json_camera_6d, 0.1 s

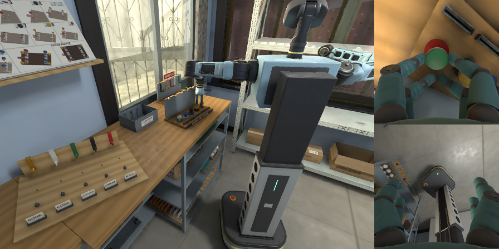R 821 -250 1199, 0 86 52, 67 39 -64, 112, tips 19 -66 131, 19 66 131, -19 66 131, -19 -66 131. L 97 -173 1470, 0 85 52, -8 52 -85, 28, tips 19 22 131, 19 -22 131, -19 -9 127, -19 9 127. Base. Camera 676, 0 -86 -52
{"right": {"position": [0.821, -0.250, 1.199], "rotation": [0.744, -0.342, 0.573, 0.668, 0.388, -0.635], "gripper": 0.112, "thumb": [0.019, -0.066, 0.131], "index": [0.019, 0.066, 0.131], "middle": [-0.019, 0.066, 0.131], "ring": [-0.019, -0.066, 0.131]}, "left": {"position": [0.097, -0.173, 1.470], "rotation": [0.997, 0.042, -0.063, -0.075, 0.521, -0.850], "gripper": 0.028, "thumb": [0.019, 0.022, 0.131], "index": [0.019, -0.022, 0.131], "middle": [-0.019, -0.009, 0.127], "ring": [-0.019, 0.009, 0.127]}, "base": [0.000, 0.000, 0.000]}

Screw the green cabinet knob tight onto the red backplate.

{"right": {"position": [0.821, -0.250, 1.199], "rotation": [0.744, -0.341, 0.574, 0.668, 0.389, -0.635], "gripper": 0.112, "thumb": [0.019, -0.066, 0.131], "index": [0.019, 0.066, 0.131], "middle": [-0.019, 0.066, 0.131], "ring": [-0.019, -0.066, 0.131]}, "left": {"position": [0.098, -0.173, 1.470], "rotation": [0.998, 0.033, -0.048, -0.058, 0.521, -0.851], "gripper": 0.014, "thumb": [0.019, 0.023, 0.131], "index": [0.019, -0.023, 0.131], "middle": [-0.019, -0.008, 0.127], "ring": [-0.019, 0.010, 0.127]}, "base": [0.000, 0.000, 0.000]}
